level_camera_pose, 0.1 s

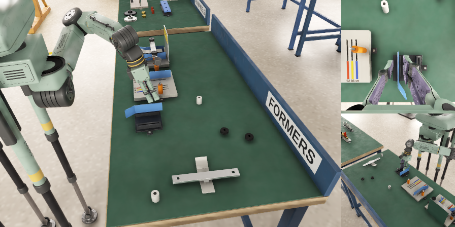R -95 585 848, 28 96 3, 13 0 -99, 24. Base. Camera 687, -2 63 78, 100 4 0
R476646462528596503513500401024 B500500500

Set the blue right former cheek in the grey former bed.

R477649462528596503513500401016
